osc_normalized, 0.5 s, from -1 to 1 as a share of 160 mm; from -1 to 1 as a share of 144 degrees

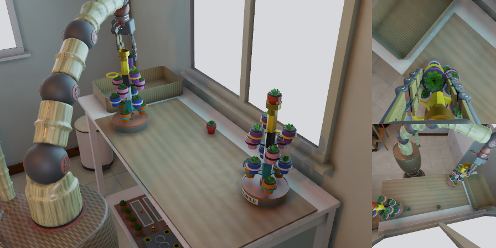R 751 369 348, 14 5 -99, 35 -94 0, 46. Base. Camera -464 -925 992, 68 54 -50, 61 -79 -2

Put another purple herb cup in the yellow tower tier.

[-0.002, 0.002, -0.167, 0.002, 0.000, 0.000, 0.34, 0.000, 0.000, 0.000]
